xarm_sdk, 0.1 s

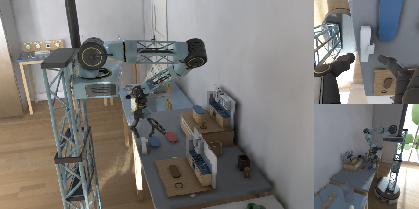R 277 231 109, 2 -17 -98, 100 5 1, 56, tips 0 -41 175, 30 125 157, 0 38 178, -30 122 159. Base. Camera 301 -1463 1046, 4 92 -40, 100 -5 -3
arm.set_servo_cartesian([277.1, 231.2, 109.3, 179.6, 10.1, 92.5])
arm.set_gripper_position(313)
arm.move_thumb(0.0, -40.9, 175.4)
arm.move_index(30.3, 124.6, 156.8)
arm.move_middle(0.0, 38.4, 178.0)
arm.move_ring(-30.3, 122.1, 159.3)
base.move(0.0, 0.0, 0.0)

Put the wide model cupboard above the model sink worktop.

arm.set_servo_cartesian([277.2, 231.4, 86.2, 179.6, 10.1, 92.3])
arm.set_gripper_position(316)
arm.move_thumb(0.0, -41.3, 175.5)
arm.move_index(30.3, 124.1, 157.3)
arm.move_middle(0.0, 38.0, 178.0)
arm.move_ring(-30.3, 125.6, 155.9)
